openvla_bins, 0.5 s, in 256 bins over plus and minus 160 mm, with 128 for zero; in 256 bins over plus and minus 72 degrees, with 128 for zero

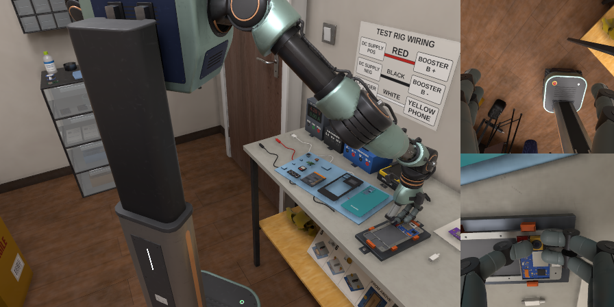R 518 207 1021, 6 84 54, 90 -28 34, 8, tips 0 -13 130, 12 12 131, -12 12 131. L -202 -310 1487, 6 84 53, 89 19 -41, 126, tips 0 75 145, 12 -74 147, -12 -74 147. Base. Camera 775, -6 -84 -54

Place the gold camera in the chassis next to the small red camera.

128 128 128 128 128 128 32 128 123 129 128 134 129 128 134 129 128 128 128 128 128 128 255 128 128 128 128 128 128 128 128 128 128 128 128
